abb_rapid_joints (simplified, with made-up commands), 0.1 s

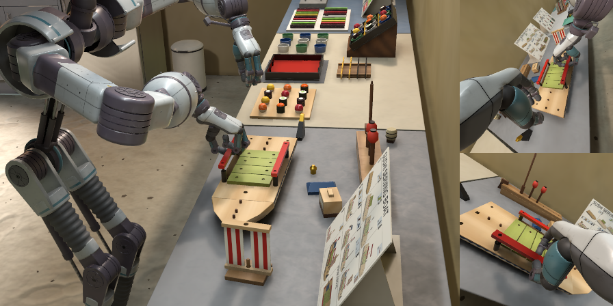R joints 110 34 -108 134 -143 82 -76, 534 13 110, 1 3 -100, 100 10 1, 4, tips 25 39 133, 27 72 135, 9 55 79. L joints 97 88 -73 136 86 -54 7, 506 290 255, 1 0 -100, -74 67 -1, 29, tips 21 -34 154, 33 -83 155, 9 -83 154. Torso joints 481. Base. Camera 1179 -1624 1000, -33 83 -45, 94 34 -6
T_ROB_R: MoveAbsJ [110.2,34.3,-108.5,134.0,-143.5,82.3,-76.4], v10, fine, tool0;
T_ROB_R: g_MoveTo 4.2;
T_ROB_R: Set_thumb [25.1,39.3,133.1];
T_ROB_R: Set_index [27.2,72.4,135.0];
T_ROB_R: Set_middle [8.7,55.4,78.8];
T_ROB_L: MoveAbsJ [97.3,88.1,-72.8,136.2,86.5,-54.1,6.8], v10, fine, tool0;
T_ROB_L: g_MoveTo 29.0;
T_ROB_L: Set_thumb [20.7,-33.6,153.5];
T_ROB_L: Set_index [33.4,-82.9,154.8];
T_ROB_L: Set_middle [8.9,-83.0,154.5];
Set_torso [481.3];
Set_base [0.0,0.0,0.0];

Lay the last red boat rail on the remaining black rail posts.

T_ROB_R: MoveAbsJ [110.2,34.0,-108.9,134.1,-144.5,82.8,-76.6], v20, fine, tool0;
T_ROB_R: g_MoveTo 0.0;
T_ROB_R: Set_thumb [26.6,47.7,129.9];
T_ROB_R: Set_index [28.9,64.1,131.2];
T_ROB_R: Set_middle [8.7,55.5,78.8];
T_ROB_L: g_MoveTo 29.5;
T_ROB_L: Set_thumb [20.8,-33.5,153.6];
T_ROB_L: Set_index [33.3,-82.9,154.8];
T_ROB_L: Set_middle [8.9,-83.5,155.1];
